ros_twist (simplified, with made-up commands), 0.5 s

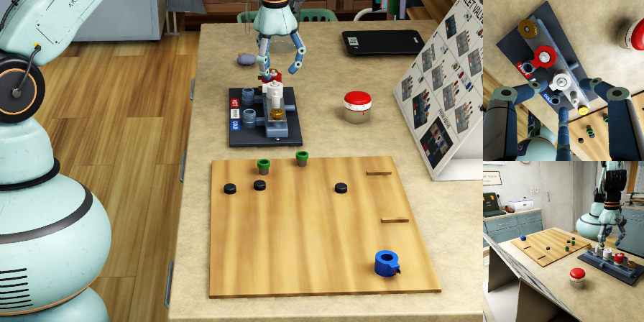R 360 -496 989, 0 -1 -100, -88 -48 0, 58, tips 0 -37 146, 32 19 147, -32 18 147. Base. Camera -1283 -414 1697, 87 0 -50, -1 -100 -2

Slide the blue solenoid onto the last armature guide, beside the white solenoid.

twist: {linear: {x: -0.228, y: -0.061, z: 0.032}, angular: {x: -0.01, y: -0.01, z: -0.65}}
gripper: {position: 0.062}
thumb: {thumb_x: 0.000, thumb_y: 0.000, thumb_z: 0.000}
index: {index_x: 0.000, index_y: 0.000, index_z: 0.000}
middle: {middle_x: 0.000, middle_y: 0.000, middle_z: 0.000}
cmd_vel: {linear: {x: 0.000, y: 0.000}, angular: {z: 0.000}}
